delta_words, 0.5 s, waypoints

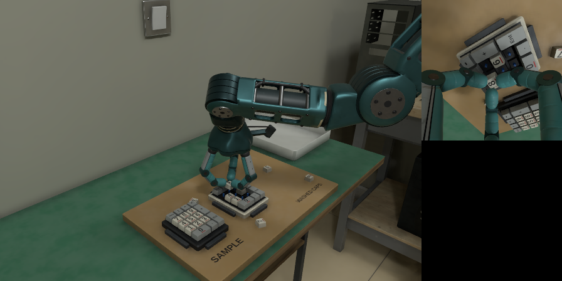R 43 432 686, 0 100 0, -23 0 -97, 14, tips 0 -16 136, 13 8 137, -14 8 137. Base. Camera 1350, 0 43 91, 100 0 0

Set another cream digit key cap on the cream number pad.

R left 1 down 11 away 1 cw 1 tipleft 1 close 14t500502499i495497496m505497496
